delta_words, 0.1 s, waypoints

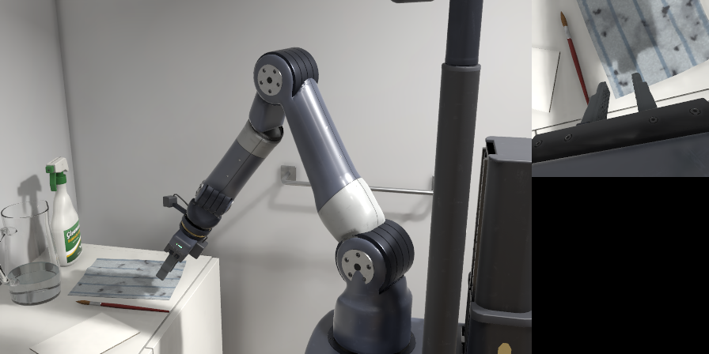R -234 690 1399, -53 84 13, 25 1 97, 35. Camera 1554, 0 32 95, 100 1 0

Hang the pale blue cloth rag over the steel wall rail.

R left 1 down 5 cw 1 tipright 1
